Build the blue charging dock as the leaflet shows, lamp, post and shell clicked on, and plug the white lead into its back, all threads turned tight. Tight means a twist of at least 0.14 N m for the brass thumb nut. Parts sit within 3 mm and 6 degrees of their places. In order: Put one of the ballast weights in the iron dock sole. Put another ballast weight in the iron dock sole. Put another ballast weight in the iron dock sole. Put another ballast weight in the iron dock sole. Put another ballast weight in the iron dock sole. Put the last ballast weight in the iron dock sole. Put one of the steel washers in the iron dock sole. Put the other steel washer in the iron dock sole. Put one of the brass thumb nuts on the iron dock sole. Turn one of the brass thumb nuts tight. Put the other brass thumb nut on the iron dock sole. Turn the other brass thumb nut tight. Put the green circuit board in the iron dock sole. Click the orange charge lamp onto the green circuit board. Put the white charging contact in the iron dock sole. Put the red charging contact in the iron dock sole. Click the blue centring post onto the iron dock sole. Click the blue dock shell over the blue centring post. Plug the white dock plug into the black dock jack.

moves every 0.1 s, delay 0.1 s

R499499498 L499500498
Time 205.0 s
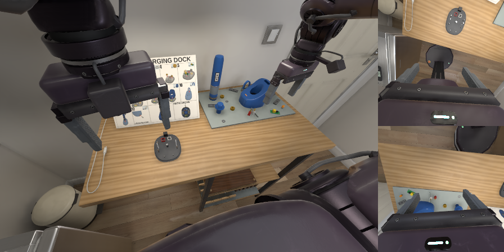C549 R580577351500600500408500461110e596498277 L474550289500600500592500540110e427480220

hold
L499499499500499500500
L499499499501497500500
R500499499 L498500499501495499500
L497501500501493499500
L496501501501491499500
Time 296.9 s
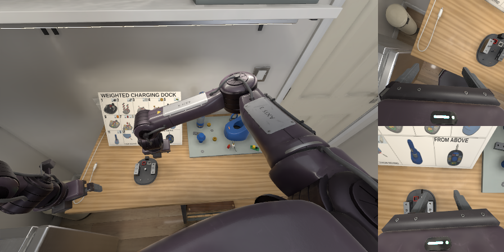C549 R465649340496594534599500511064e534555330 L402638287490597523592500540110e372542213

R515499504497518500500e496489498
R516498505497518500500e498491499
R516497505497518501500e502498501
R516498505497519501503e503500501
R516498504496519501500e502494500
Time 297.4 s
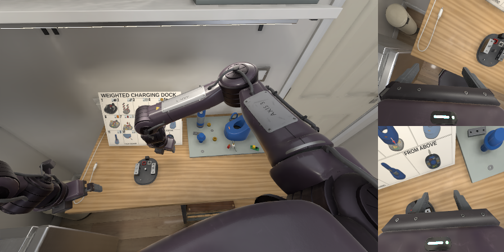C549 R473649343507596528597500476064e533550330 L402638287491597522592500540110e372542213

R516498504496518502500e503490500
R516497504496518502500
R516497505496518502500
R516498505497518503500
R516498506497518503500
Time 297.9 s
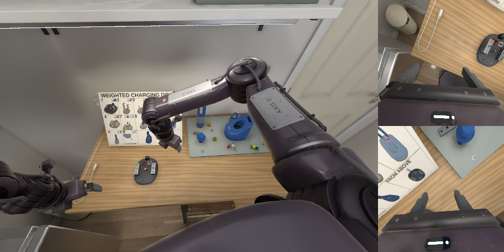C549 R481648346512598518582500443067e538547330 L402638287491597523592500540110e372542213

R516498506497518503500e510496501
R515498507497518503503e508491500
R514497508497518503500
R514497508498518503500
R514498509498518504500
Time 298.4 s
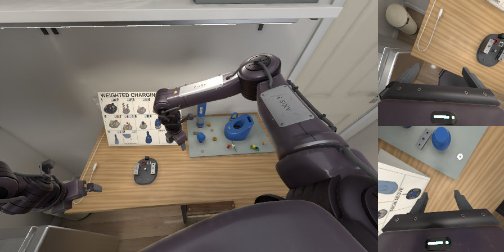C549 R488647350511599508558500418067e546545331 L402637286490597522592500540110e372542213

R515499509498518504500
R515499510499518504500
R513498510499518504500
R512498510499518504500
R512500510499518504500
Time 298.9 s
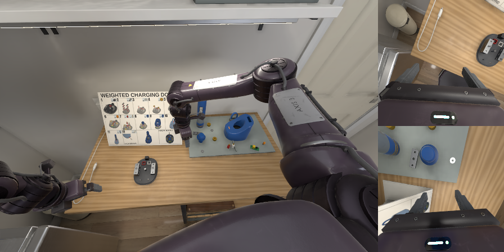C549 R495646356505600502526500403070e556548331 L402637286490597523592500540110e372542213

R511500510500518504500
R510500510500518503500
R509500509500518503500
R508500509501518503500
R509501509501519503500e508502499
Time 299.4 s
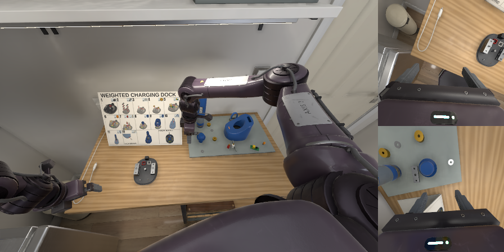C549 R501646362499600500491500400070e563551330 L402637286490597522592500540110e372542213

R508501508501519503500
R507501508501518503500
R506501508501518502503
R506501508501518502500
R506502508501518502500
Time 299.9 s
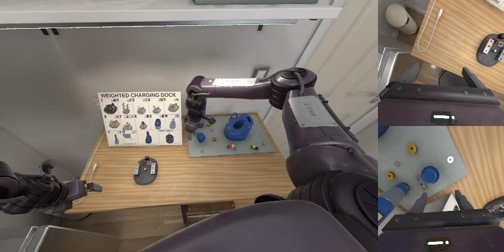C549 R504647367494600503456500410070e568553329 L402638286490597522592500540110e372542213

R506502507502518502500
R506502507502519502500
R505502507502519502500
R504502507501518502500
R505503507501518501500e498502500
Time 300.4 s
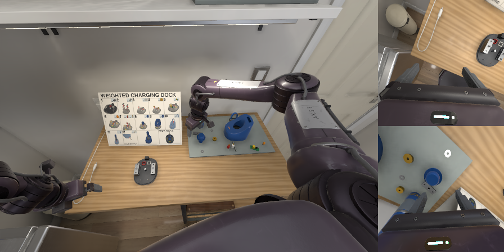C549 R507649372493599508427500432073e571556328 L402638286490597522592500540110e372542213

R505502507502518501500e497500501
R504502507502518501500
R505503507502519501500
R505504506502519501500
R505504506502518500500
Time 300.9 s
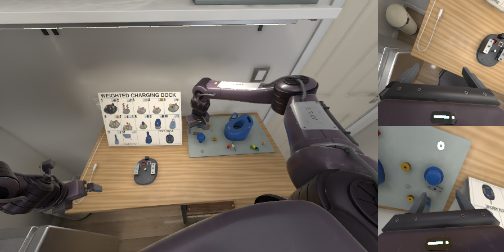C549 R509651376495599514407500462073e571557328 L402638286490597522592500540110e372542213

R505504507502518500500
R505504507502518501500
R505506506502518500500
R505507506502518500500
R504509505502515500500
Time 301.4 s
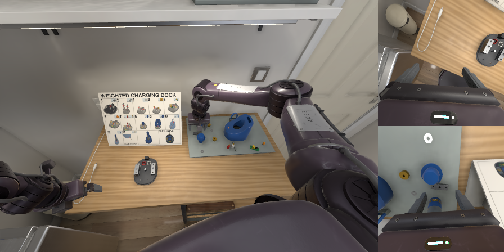C549 R512654381500598518400500497073e569561328 L402638286490597522592500540110e372542213

R503509503502511500500
R502506501
hold
R501499499500500500500
R501499498
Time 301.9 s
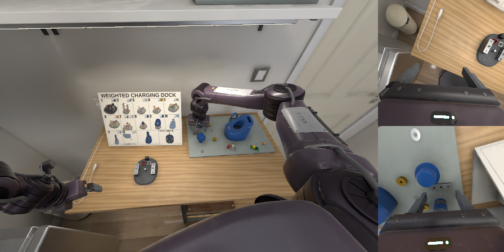C549 R513658383503598520401500514073e567563328 L402638286490597522592500540110e372542213

hold
R501502499
R501505499
hold
hold
hold
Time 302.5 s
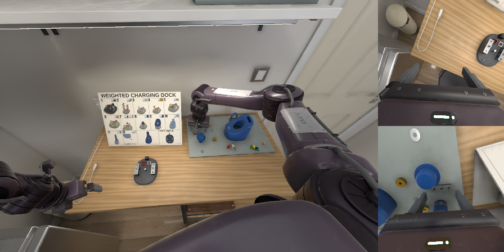C549 R513659383503598520401500514073e567564328 L402638286490597522592500540110e372542213

hold
hold
R500500499
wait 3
R500506498500501500500
R500513498500501501500
R500514498e493505501
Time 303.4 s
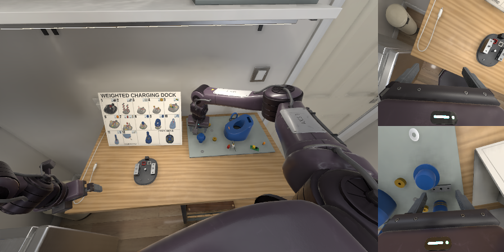C549 R513660382503598520401500515073e567565328 L402638286490597522592500540110e372542213

R500509499
R500504499
hold
hold
R501499499500500500460
